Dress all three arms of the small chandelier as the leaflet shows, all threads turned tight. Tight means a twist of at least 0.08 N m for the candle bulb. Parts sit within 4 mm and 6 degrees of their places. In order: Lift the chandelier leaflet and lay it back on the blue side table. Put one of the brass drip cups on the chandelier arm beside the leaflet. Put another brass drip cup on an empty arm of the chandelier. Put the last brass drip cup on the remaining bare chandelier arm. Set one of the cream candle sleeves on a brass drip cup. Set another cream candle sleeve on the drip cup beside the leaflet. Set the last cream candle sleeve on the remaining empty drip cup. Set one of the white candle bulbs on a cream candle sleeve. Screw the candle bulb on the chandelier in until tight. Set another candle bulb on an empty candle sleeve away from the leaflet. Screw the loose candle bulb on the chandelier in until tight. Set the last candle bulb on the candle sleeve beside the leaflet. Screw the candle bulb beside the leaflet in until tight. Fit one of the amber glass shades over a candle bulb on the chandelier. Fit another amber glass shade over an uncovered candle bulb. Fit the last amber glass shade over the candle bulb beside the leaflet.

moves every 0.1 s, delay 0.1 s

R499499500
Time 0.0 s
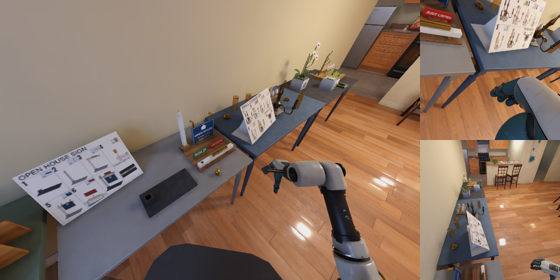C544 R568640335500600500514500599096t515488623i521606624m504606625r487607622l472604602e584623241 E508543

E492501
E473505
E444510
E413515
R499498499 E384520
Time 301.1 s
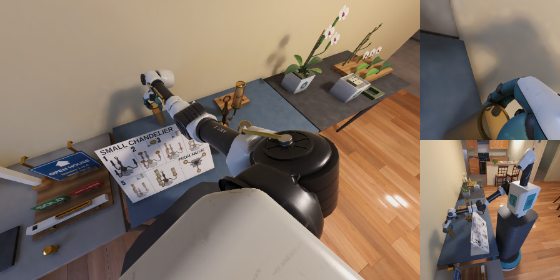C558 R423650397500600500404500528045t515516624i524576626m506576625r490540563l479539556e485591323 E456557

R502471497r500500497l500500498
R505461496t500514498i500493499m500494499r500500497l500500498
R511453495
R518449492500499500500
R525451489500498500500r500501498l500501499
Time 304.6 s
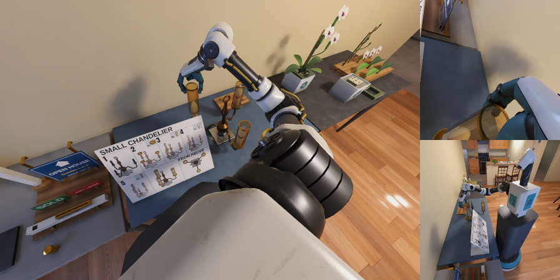C558 R481603375500600500401500516045t515516625i524575625m506576625r490543556l478541551e561589328 E456557

R499529499
R500526499
R500520499
R499513498
R499506498
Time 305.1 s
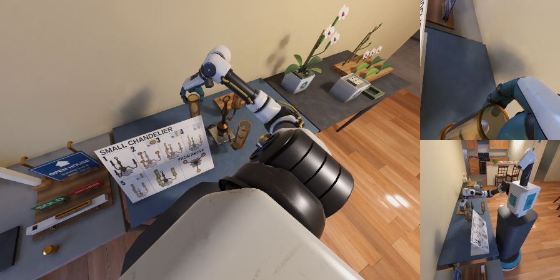C558 R481619375500600500401500516045t515516625i524575625m506576625r490543556l478541551e561597323 E456557

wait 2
R500499499t500510499i499495500m500495499
Rt500503500i500498500m500498500
Rt500499500i500501500m500501500
Rt500497500i500503500m500503500
Rt500495500i500505500m500505500
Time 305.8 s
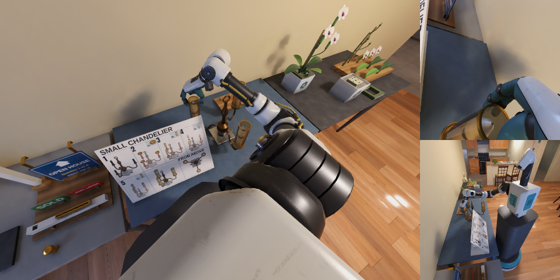C558 R481620375500600500401500516047t515514625i524576626m506576625r490543556l478541551e561597323 E456557

Rt500494500i500508500m500508500r500498504l500500503
Rt500496500i500506500m500506500r500499504l500499503
R499498499t500499500m500503500r500498507l501498506
hold
Rr500500503l500500503
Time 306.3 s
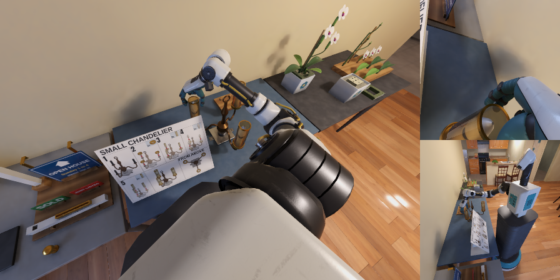C558 R481620375500600500401500516061t515509625i524584626m506584625r490541562l479540556e561597323 E456557

Rr500500502l500500502
Rr500500502
hold
Rr500500501
hold
hold
R499499500l500500501
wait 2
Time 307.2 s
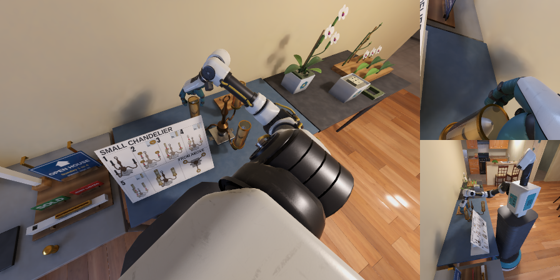C558 R481620375500600500401500516060t515509625i524585626m506584625r490540566l478539559e561598323 E456557

hold
R499491499t500495500i499505500m500505500l501500500
R499482499
R499471498
R499463497
R499456495500499500500
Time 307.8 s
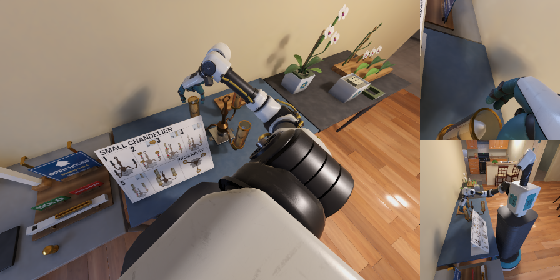C558 R481614375500600500401500516069t515505625i523589626m507589625r490540566l479539560e561595325 E456557

R499453493
R499455491500498500500
R499461490
R499469491500498500500
R499478494
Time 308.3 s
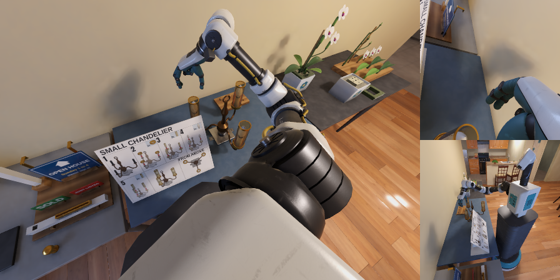C558 R480590371500600501401500514070t515504625i523589626m507589625r490540566l479539560e560584332 E456557

R499488497
R499495498
hold
hold
hold
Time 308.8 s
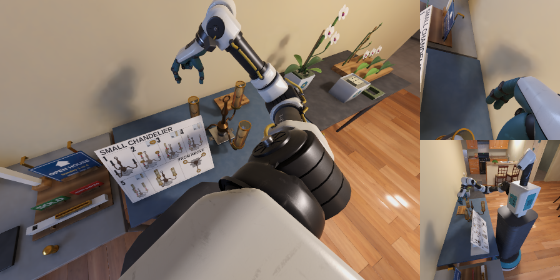C558 R480586370500600500401500513070t515504625i523589626m507589625r490540566l479539560e559583333 E456557

hold
hold
hold
hold
hold
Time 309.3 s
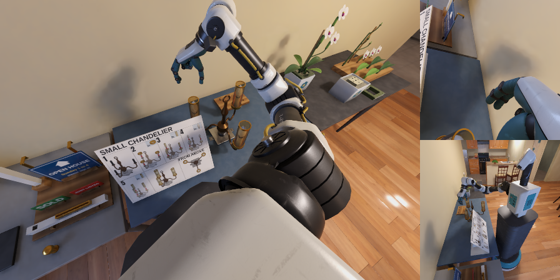C558 R480586370500600500401500513070t515504625i523589626m507589625r490540566l479539560e559583333 E456557

done
